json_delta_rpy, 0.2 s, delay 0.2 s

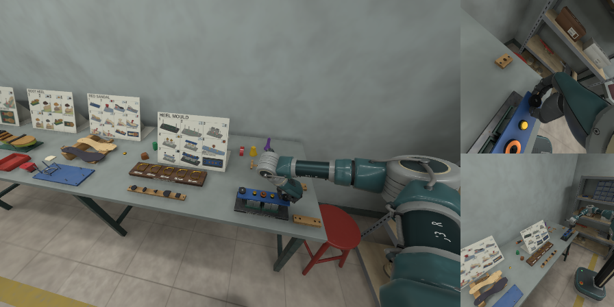R 484 -268 103, 1 0 -100, -16 -99 0, 24, tips 14 26 124, 24 65 125, 6 65 125, -10 40 58, -21 40 52. Base. Camera 137 -10 663, 75 -5 -66, -7 -100 0

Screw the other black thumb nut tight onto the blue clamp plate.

{"arm": {"position": {"x": -0.6, "y": -0.6, "z": 0.0}, "rotation": {"roll": -0.3, "pitch": -0.1, "yaw": -23.3}, "grip": 0.09}}
